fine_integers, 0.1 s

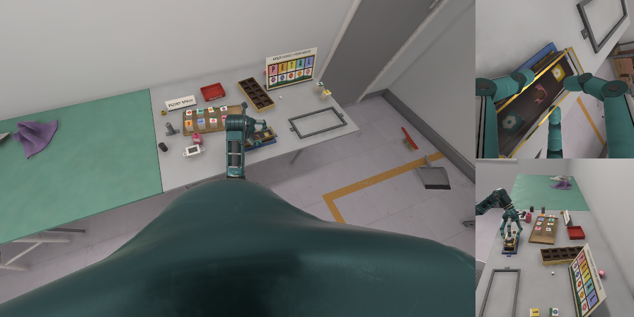R 519 -174 68, 14 -69 -71, -78 -51 35, 49, tips 0 -38 152, 19 11 148, -34 20 152. Base. Camera 93 -9 678, 45 -6 -89, -14 -99 0
51926,-17420,6799,22233,-10122,5855,4938,0,-3793,15240,1901,1098,14805,-3384,1954,15236,0,0,0

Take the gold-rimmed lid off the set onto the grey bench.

51826,-17051,6785,22274,-10133,5792,3491,0,-2600,14938,1892,1070,14801,-1874,1048,14809,0,0,-1
